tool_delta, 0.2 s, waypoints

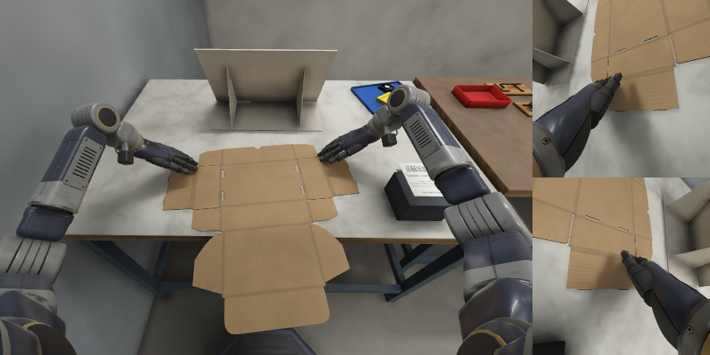R 271 531 496, 22 97 -9, -89 24 38, 28, tips 55 104 74, 27 140 101, 3 154 101, -17 144 97, -40 123 85. L -307 531 440, -20 97 -13, -80 -24 -54, 29, tips 56 -104 75, 27 -142 99, 3 -153 102, -18 -145 97, -40 -123 85. Base. Head 0 50. Camera 1325, 0 77 64, 100 0 0

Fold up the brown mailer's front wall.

R522489503500502507498t500500500i500503496m502498502r500500500l500500501 L489492499500498508499t500500500i500499498m502501502r500500500l500500501 B500500500
